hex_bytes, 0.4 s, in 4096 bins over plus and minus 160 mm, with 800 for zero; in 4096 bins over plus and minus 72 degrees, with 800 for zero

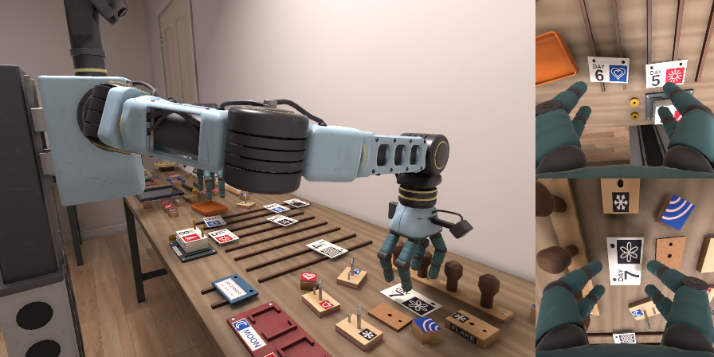R 251 304 524, 0 100 0, -87 0 -49, 55, tips 19 -36 131, 19 36 131, -19 36 131, -19 -36 131. L -179 235 917, -1 100 0, 41 0 -91, 94, tips 19 56 131, 19 -55 131, -19 -55 131, -19 55 131. Base. Camera 357, -1 22 98, 100 4 0

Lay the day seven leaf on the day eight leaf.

8098018028008008008068008008008008008008008008008008008008E76B07E47FC80381F26E800800800800800800800800800800800800800800800
